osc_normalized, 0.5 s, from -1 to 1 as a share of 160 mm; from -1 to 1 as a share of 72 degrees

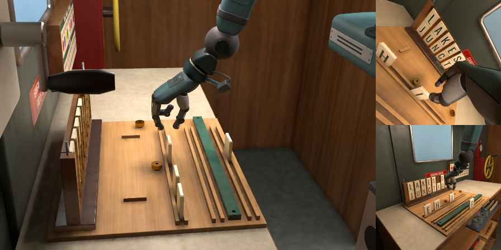R 170 552 118, 18 1 -98, -3 100 0, 10, tips 15 29 124, 15 65 126, 6 44 74. Base. Camera -822 670 597, 89 -15 -43, -15 -99 3

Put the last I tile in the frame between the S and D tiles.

[0.004, 0.005, -0.203, 0.000, 0.000, 0.000, 0.91, 0.001, 0.024, 0.000, -0.003, -0.030, 0.001, 0.000, 0.000, 0.000, 0.000, 0.000, 0.000]
